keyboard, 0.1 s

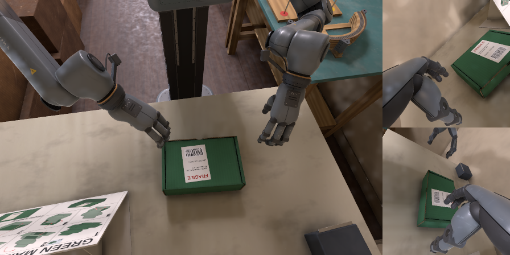R -114 536 276, -1 100 0, 93 1 -38, 83, tips 16 -3 124, 28 96 124, 6 97 124, -17 96 121. L 217 550 297, -12 99 2, 17 0 99, 82, tips 17 2 123, 28 -96 125, 6 -96 125, -17 -95 122. Base. Camera 1520, 1 89 46, 100 -1 0

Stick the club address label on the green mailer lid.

R> a1 r1 w2 e1
